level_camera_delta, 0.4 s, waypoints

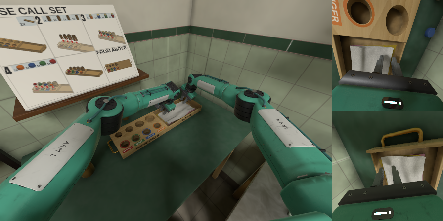R 127 546 761, -23 93 28, 59 37 -72, 24. L -19 546 638, -23 93 27, -59 -36 73, 24. Base. Head -8 40. Camera 1421, 0 65 76, 100 0 0

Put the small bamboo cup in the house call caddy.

R490492512502500501500 L490492512502500502500 B500500500
